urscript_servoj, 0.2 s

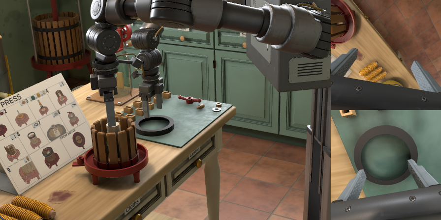R joints 86 56 -122 102 -56 -9 -10, 439 -426 84, 0 0 -100, -59 -81 0, 86. L joints 110 14 -113 80 -76 23 155, 594 152 331, 0 0 -100, 0 100 0, 110. Torso joints 848. Base. Camera 573 1552 916, -8 -92 -39, -99 12 -6
servoj([1.5071, 0.9792, -2.1253, 1.7811, -0.9822, -0.1552, -0.1764]) # right
rq_move(56) # right
servoj([1.9269, 0.2363, -1.9769, 1.3894, -1.3191, 0.3969, 2.7038]) # left
rq_move(0) # left
set_torso([0.848])
set_base([0.000, 0.000, 0.0000])

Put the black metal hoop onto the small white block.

servoj([1.4674, 0.9646, -2.1264, 1.7469, -0.9481, -0.1640, -0.1946]) # right
servoj([1.9266, 0.2359, -1.9772, 1.3883, -1.3191, 0.3974, 2.7030]) # left
set_base([0.000, 0.000, 0.0001])
